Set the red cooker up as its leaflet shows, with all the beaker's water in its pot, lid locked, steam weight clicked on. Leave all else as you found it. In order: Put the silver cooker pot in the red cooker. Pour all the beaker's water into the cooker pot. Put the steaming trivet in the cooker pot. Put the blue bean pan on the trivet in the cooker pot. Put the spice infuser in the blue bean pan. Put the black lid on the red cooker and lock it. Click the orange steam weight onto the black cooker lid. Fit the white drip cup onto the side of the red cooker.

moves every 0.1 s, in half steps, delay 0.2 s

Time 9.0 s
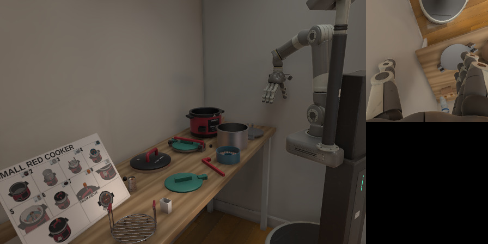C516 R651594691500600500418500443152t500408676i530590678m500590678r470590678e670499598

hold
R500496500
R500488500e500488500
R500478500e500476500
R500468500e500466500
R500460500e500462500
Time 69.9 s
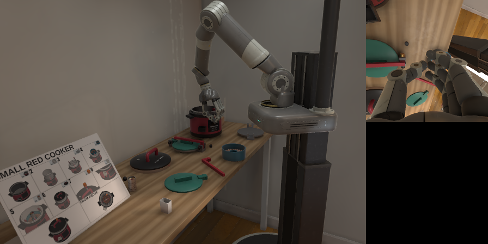C516 R542605621527595486585469457000t500489675i530507678m500509679r470506678e535474558

R516542455504518508500t500486500i500516500m500511499r500517500
R521562443507522510500t500486500i500516500m500514499r500516500
R525570439506522508500m500510500
R525568439504518506500
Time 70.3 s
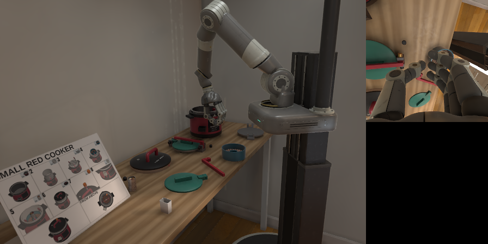C516 R543608617524596486583472451003t500486675i530511678m500512678r470510678e535474556

R521554451504512506500
R516536469502508504500
R509520481
R504508492
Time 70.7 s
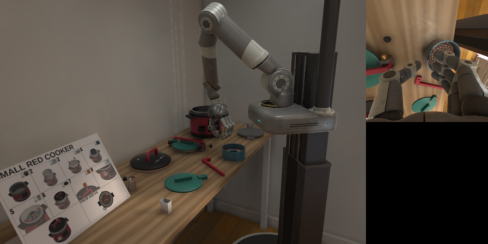C516 R549625603517598487575479438026t500474676i530524678m500523678r470524678e533476556

R500502496
hold
hold
R500516500
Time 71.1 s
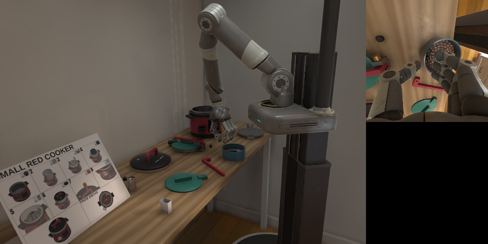C516 R550628600516598487574479436027t500474676i530524678m500524678r470524678e532476557

R500534500
R500542500
R498540500
R500532498
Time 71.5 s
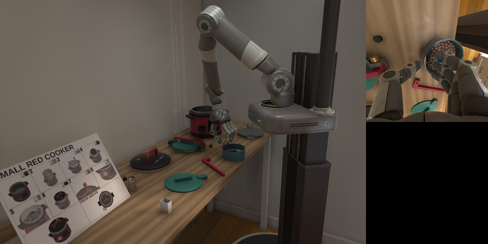C516 R550631600516598486574479437027t500474676i530524678m500524678r470524678e530479559

R500522498
R500510500
hold
hold
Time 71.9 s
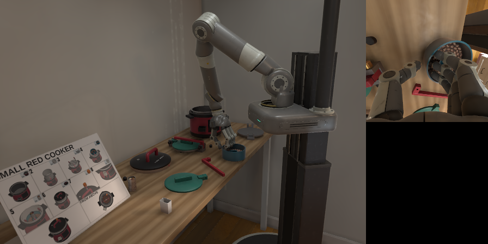C516 R550639600516598486574479437027t500474676i530524678m500524678r470524678e526484563

Rt500503500i500497500m500497500r500497500
Rt500504500i500496500m500496500r500496500
Rt500504500m500496500r500496500
Rt500504500i500496500m500496500r500496500
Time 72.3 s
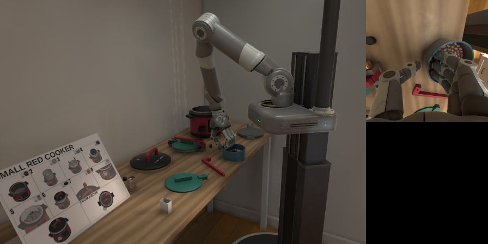C516 R550639600516598486574479437027t500474676i530524678m500524678r470524678e526485563

Rt500504500i500496500m500496500r500496500
Rt500504500i500496500m500496500r500500501
Rt500504500i500496500m500496500r500501500
Rt500504500i500496500m500496500r500502500
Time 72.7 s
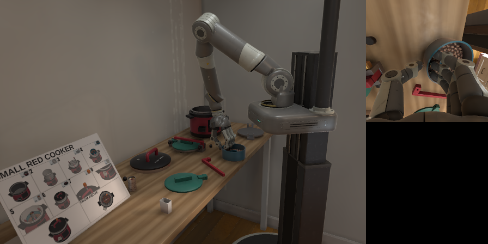C516 R550639600516598486574479437016t500479675i530519678m500518678r470519678e526485563

Rt500504500i500501500m500496500
Rt500504500m500496500
Rt500499500m500496500
Rm500496500
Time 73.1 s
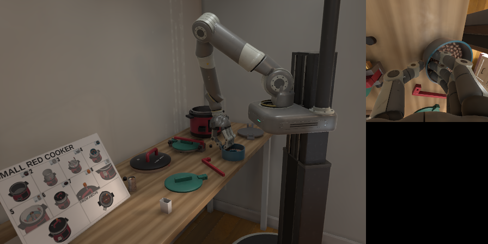C516 R550639600516598486574479437008t500483676i530517678m500514678r470520678e526485563

Rm500496500
Rt500505498i500497499m500499499r500497499
Rt500517493i500492497m500494497r500491497
Rt500504500i500495500m500498500r500495500
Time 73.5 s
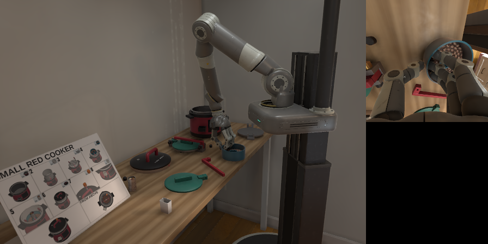C516 R550639600516598486574479437004t500482676i530519678m500509678r470521678e526485563

Rt500501500i500499500m500500501r500499500
Rt500510496i500493498m500494498r500494498
Rt500522489i500487495m500488494r500488495
Rt500526485i500485493m500486493r500486494
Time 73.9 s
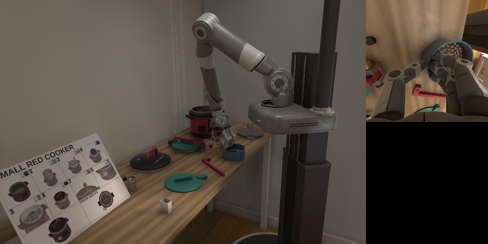C516 R550639600516598486574479437000t500485675i530517678m500508678r470518678e526484563

Rt500525486
Rt500526486i500484494m500486494r500485495
hold
hold
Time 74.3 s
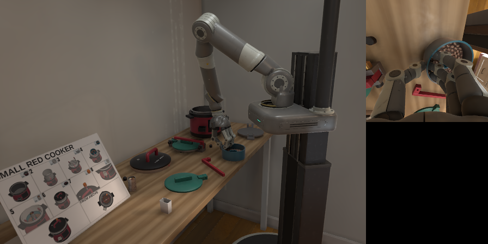C516 R550639600516598487574479437000t500487674i530516677m500507677r470517677e526485563

R498490500496500494500
R498480502491500490500e493504486
R498480502491500490500e495504490
R500482502493500490500
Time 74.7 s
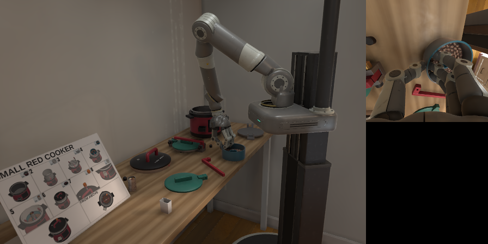C516 R550638600517597485574477437000t500487674i530516678m500507677r470517678e526485563

R500488500496500494500
R498492500498500496500
R500496500498500498500
hold
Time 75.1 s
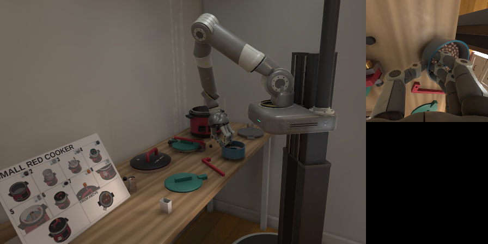C516 R550635600523596481573470438000t500487674i530517678m500507677r470517678e525486560

hold
R500498500498500498500
hold
hold
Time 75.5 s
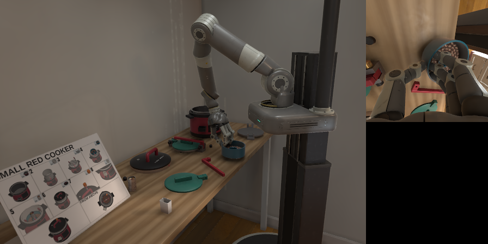C516 R550634600523595481572470438000t500487674i530517678m500507677r470517678e525486560

R492480506t500524487i500482492
R483458513
R480444529498496498500
R482436545498492498500
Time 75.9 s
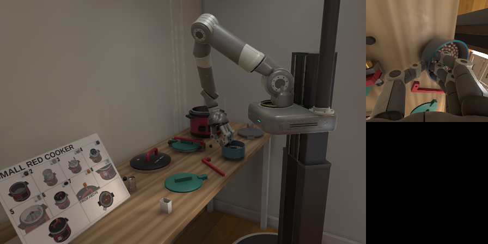C516 R549633601523595480572469438000t500487674i530517678m500507677r470517678e525485560

R483432559500486498500
R483430563500480498500
R485432565498474498500
R487434565498470498500
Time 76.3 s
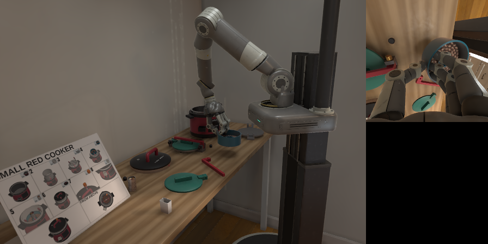C516 R545621608524595481575469441000t500487674i530517678m500507677r470517678e530479557

R489440561500466498500
R489448555500462500500
R489456549500462500500
R490460547500464498500
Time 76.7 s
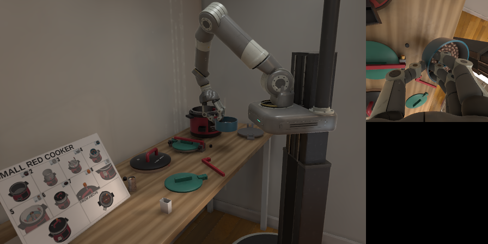C516 R542605624528595488587469462000t500487674i530517678m500507677r470517678e534475559

R494464542500464498500
R494468536500462498500
R494472534500462498500
R494474534500464498500
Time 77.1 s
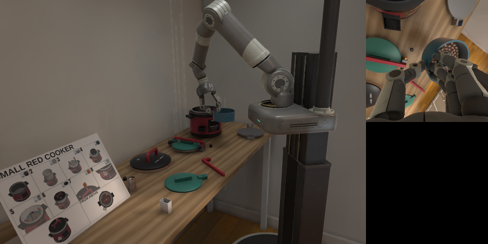C516 R540596635530595496594469488000t500487674i530517678m500507677r470517678e538472560

R496476532500464500500
R498478530500464500500e524482507
R497480528500462498500
R495480528502462498500
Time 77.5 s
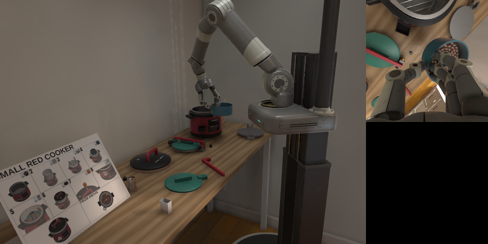C516 R539591643530595504594469516000t500487674i530517678m500507677r470517678e542469562

R495482528502464500500
R497484524500464500500
R499486524500464498500t500523488r500484493
R499486526502464498500
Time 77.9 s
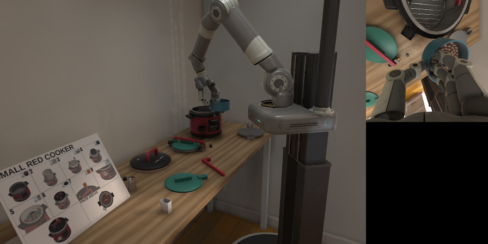C516 R538587649528595513586469542000t500487674i530517678m500507677r470517678e547466563

R497488524502464500500
R501488522502464500500
R501490524502462500500
R499492524500462500500
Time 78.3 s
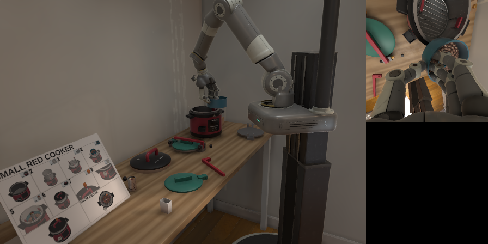C516 R537584655523595520570469564000t500487674i530517678m500507677r470517678e551463565

R499492522500464500500
R499492522502464500500
R501494520502464500500
R501494522502464500500
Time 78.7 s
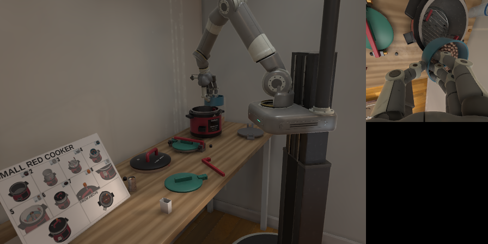C516 R537583661516595526549470582000t500487674i530517678m500507677r470517678e556461567

R501496522502462500500
R499498522502462500500
R499498522502464500500
R501500524502464500500
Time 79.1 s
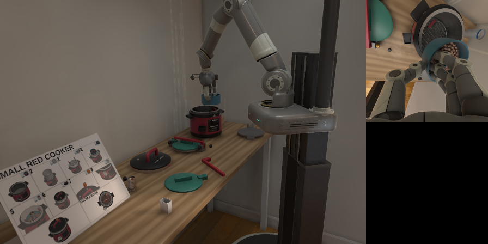C516 R537582666508595529524470592000t500487674i530517678m500507677r470517678e562459570

R501504524500464500500
R501506526500464500500
R499510524502470502500t500523489i500481491
R499512520502476502500
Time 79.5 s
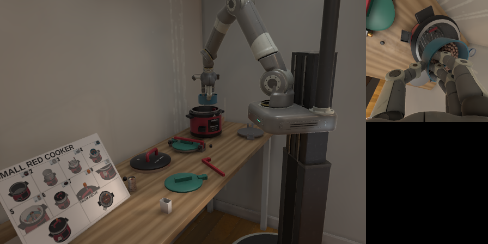C516 R537583671500595530497470595000t500487674i530517678m500507677r470517678e566459576

R499506512502486500500
R500500506502494500500
R500498500502498502500
hold
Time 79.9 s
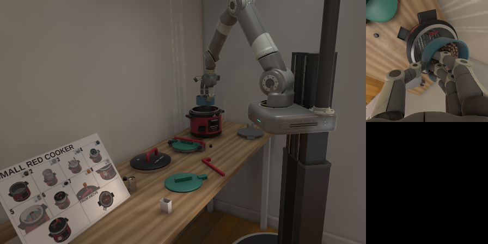C516 R536586676494595529479470593000t500487674i530517678m500507677r470517678e568460581

R500498500
hold
hold
hold
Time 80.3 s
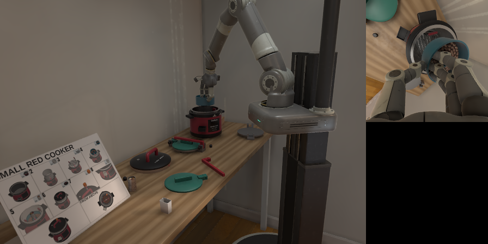C516 R536586676493595530479470593000t500487674i530517678m500507677r470517678e569460582

R498518506
R497540514500500498500
R495560518490500497500
R495568518482500497500
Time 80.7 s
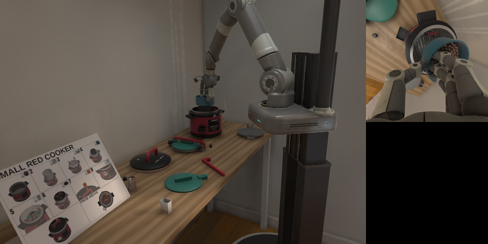C516 R536587676493595530479469593000t500487674i530516678m500507677r470517678e568461583

R497570514480500495500
R497562514482500495500
R497546510482500497500
R498530508482500497500
